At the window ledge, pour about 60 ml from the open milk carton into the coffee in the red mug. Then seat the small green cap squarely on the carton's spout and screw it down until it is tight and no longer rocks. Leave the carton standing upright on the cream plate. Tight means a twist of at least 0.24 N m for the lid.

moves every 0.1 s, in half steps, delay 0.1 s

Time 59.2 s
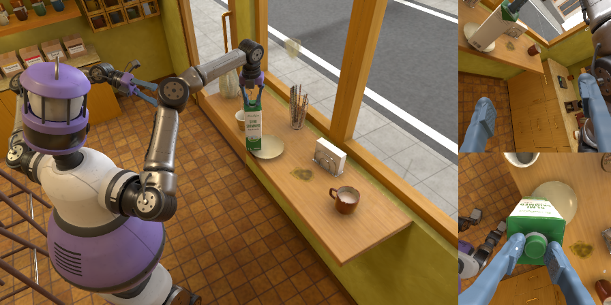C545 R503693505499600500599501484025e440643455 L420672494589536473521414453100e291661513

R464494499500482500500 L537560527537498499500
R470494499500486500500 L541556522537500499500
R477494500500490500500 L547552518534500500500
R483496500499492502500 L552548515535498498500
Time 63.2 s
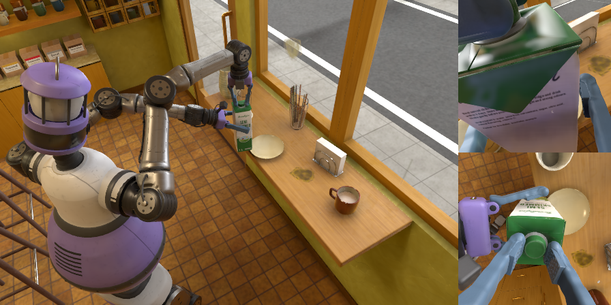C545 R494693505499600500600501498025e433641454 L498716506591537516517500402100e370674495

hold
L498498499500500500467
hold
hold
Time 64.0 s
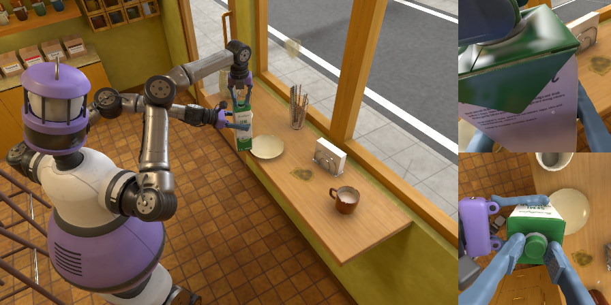C545 R494693505499600500600501498025e433641454 L498716506591537516517500402070e370674495

hold
R496494499500504500500e501492496
R498494499500508500500e502490494
R498494499500508500500e505492493
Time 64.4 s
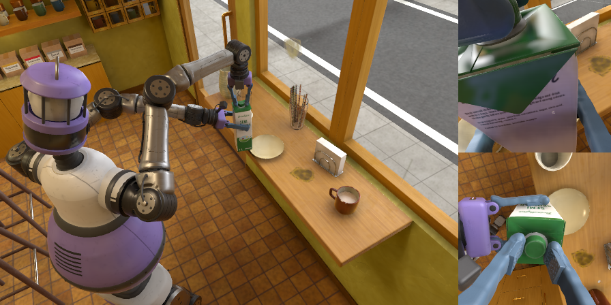C545 R494693505499600500600501496025e433640454 L498716506592537515517499401070e370674495

R499494497500510500500e507492494
Re503494497
R500494500500498500500 L500498500500500500500
L500498500500498500500
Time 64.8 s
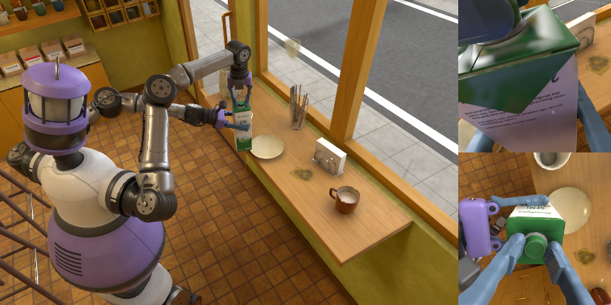C545 R494693505499600500600501495025e434639453 L498716506592537514515499401070e370673494

L500500500
hold
hold
R498494499 L498498499500500500529
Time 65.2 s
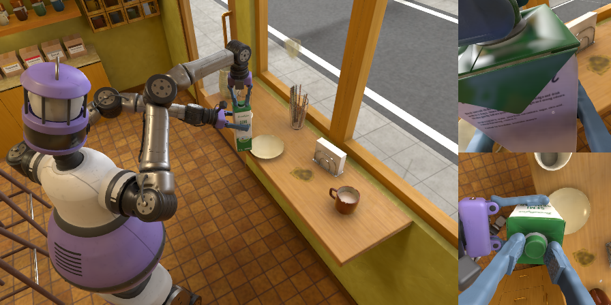C545 R494693505499600500600501496025e434639453 L498717506592537514516499401070e370673494

hold
hold
hold
hold
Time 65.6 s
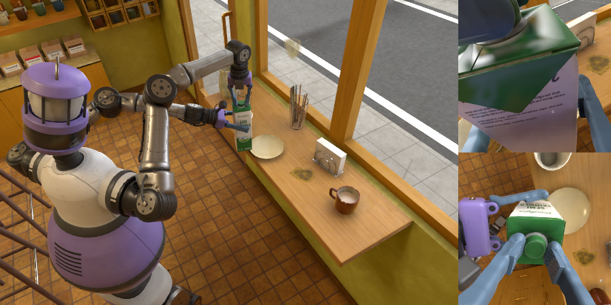C545 R494693505499600500600501495025e434639453 L498716506592537514516499401099e370673494

hold
hold
hold
hold
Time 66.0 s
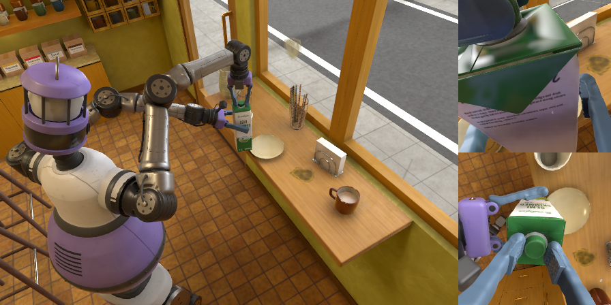C545 R494693505499600499600501495025e434639453 L498716506592537514516499401099e370673494

hold
R501494498 L496498499
R507494498 L486494497
R518494498 L472488496
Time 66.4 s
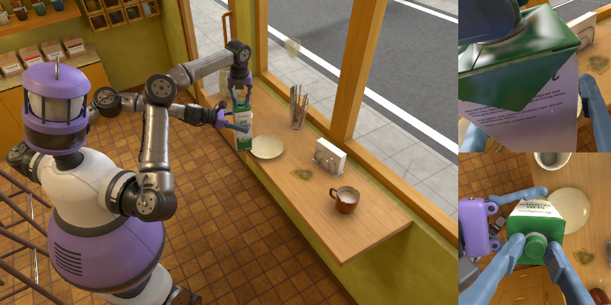C545 R495693505499600500600501495025e434639453 L497716506592537514516499401099e369673496

R526494499 L455482494
R532494499501500498500 L442476491
R539494498 L428470488
R544494497 L424468486
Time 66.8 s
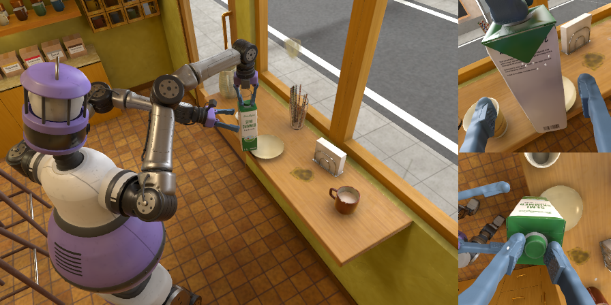C545 R501693505499600499600501495025e439640453 L486712504592537515516499401099e360672503

R544494497 L431470489
R543494499 L446478490
R543494499501500498500 L460484491500500500500
R541496499 L474490495
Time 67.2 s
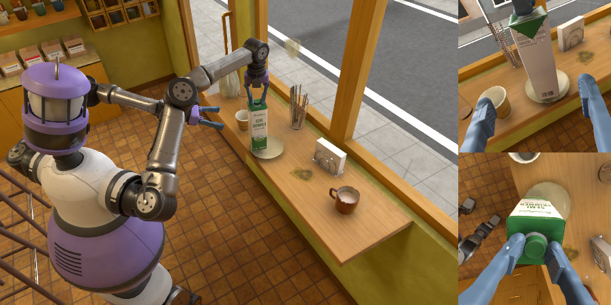C545 R512692505500600499600500495025e452644453 L472706502592537515516499401099e344669511

R533502498
R522512498
R511516500
R502516501
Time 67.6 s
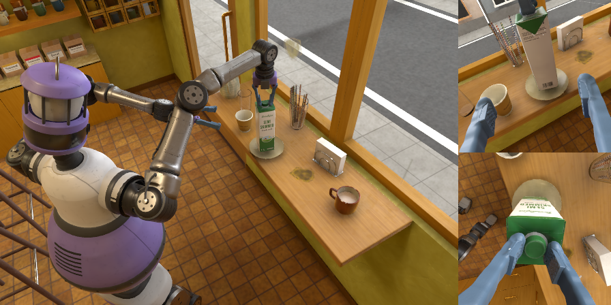C545 R518696505500600500600500495025e457647453 L470705502592537515516499401099e343668511

R498514499
R498510499
R499504497
R498500499
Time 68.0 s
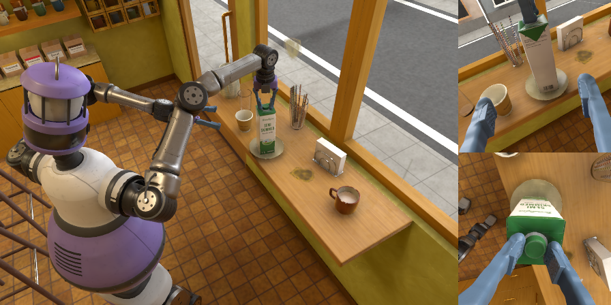C545 R518699505500600500600500495025e456647454 L470705502592537515516499401099e343668511

hold
hold
hold
R500500500500500500535
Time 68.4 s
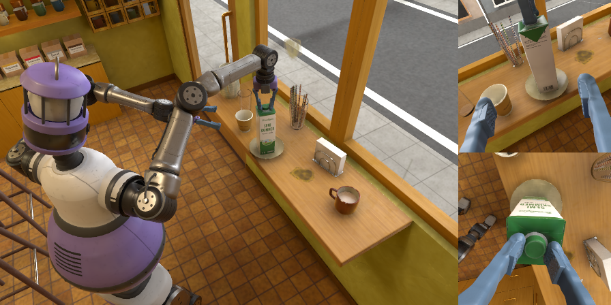C545 R518699505500600500600500495025e456647454 L470705501592537515516499401099e343668511

hold
hold
hold
hold
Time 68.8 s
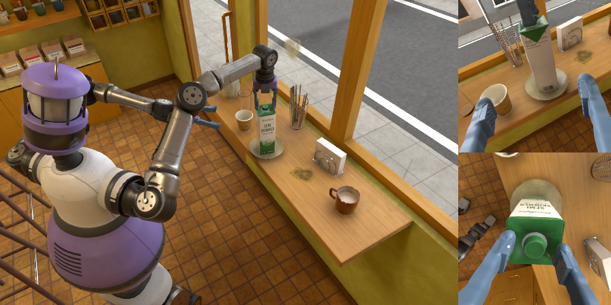C545 R518699505500600500600500495060e456648454 L470705501592537515516499401099e343668511

hold
hold
hold
hold
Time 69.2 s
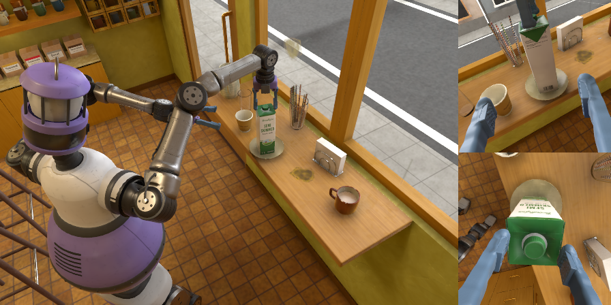C545 R518699505500600500600500495060e456648454 L470705501592537515516499401099e343668511

hold
hold
R500490500
R499476497
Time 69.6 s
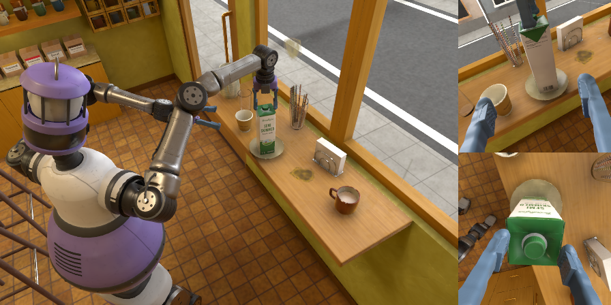C545 R518698505500600500600500495060e456647454 L470705501592537515516499401099e343668511

R499458491
R500444483
R501446464
R499456446e474454479
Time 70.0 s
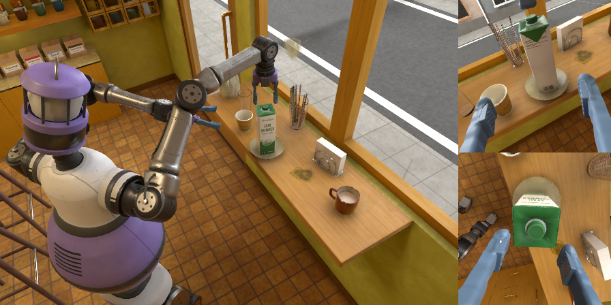C545 R518689502500600500600500495060e456644452 L470705501592537515516499401099e343668511

R497470452
R499482468500500500500
R503492482
hold
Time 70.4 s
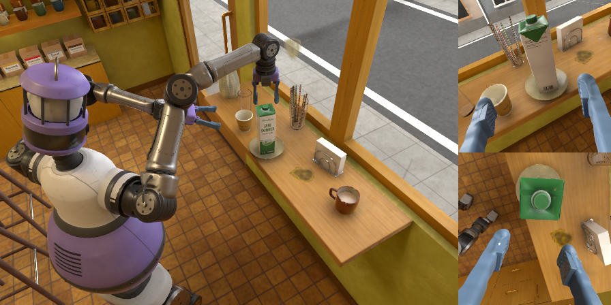C545 R518683492500600500600500495060e451636448 L470705501592537515516499401099e343668511

hold
hold
hold
hold
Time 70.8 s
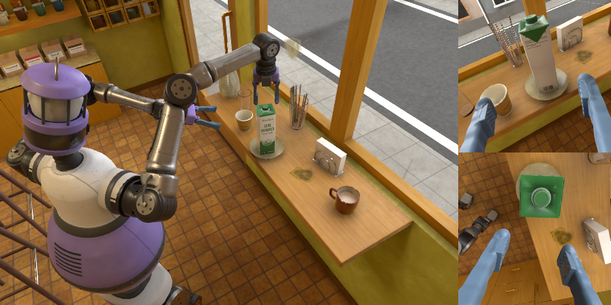C545 R518683492500600500600500495060e451636448 L470705501592537515516499401099e343668511

hold
hold
hold
hold
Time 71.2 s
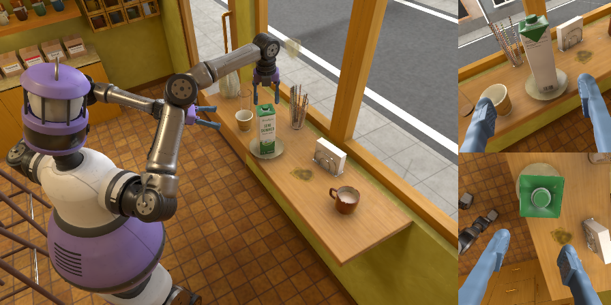C545 R518683492500600500600500495060e451636448 L470705501592537515516499401099e343668511

R502500501
hold
hold
hold
